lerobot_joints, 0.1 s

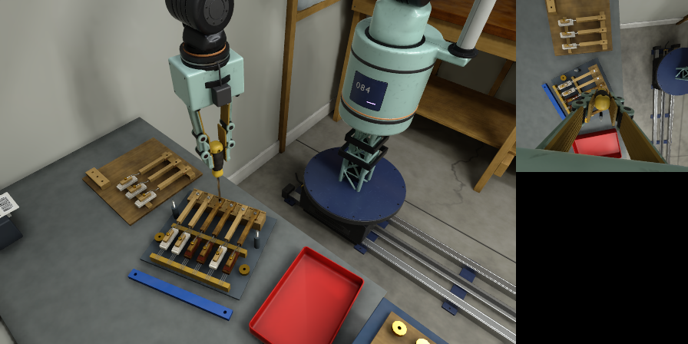R joints 4 41 100 0 39 100, 815 -48 225, 0 0 -100, -97 24 0, 31. Torso joints 148. Base. Camera 1207 422 785, -53 -46 -72, -66 75 1
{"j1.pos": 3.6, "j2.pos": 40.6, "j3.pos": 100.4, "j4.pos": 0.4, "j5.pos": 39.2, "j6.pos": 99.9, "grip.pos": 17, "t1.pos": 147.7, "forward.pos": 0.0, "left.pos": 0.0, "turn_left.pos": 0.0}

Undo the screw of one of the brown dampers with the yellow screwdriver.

{"j1.pos": 3.5, "j2.pos": 40.6, "j3.pos": 100.6, "j4.pos": -0.1, "j5.pos": 38.6, "j6.pos": 80.0, "grip.pos": 12, "t1.pos": 147.6, "forward.pos": 0.0, "left.pos": 0.2, "turn_left.pos": 0.0}
